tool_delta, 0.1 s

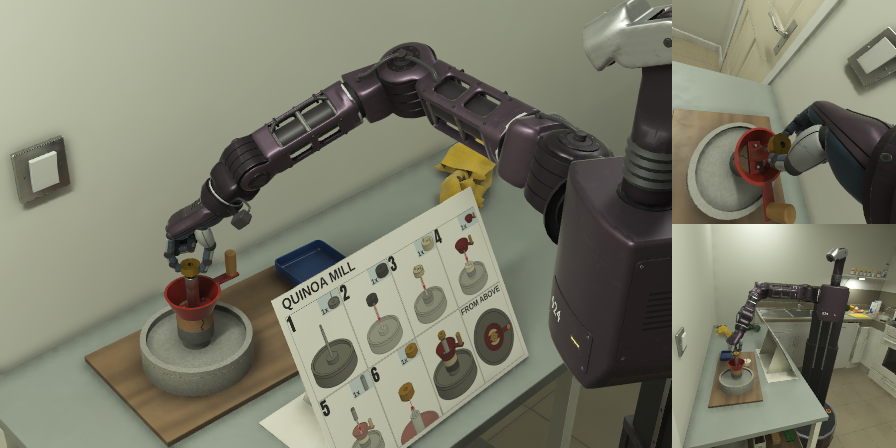R -216 975 1305, 1 100 0, -100 1 1, 13, tips 14 22 104, 12 59 105, 6 36 55, -8 33 49, -18 34 44. Base. Camera 1175, 0 57 82, 100 -1 0

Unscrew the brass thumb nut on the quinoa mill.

R500500499500500463487t500517495i504480494m500500499r499501499l500501499 B500500500
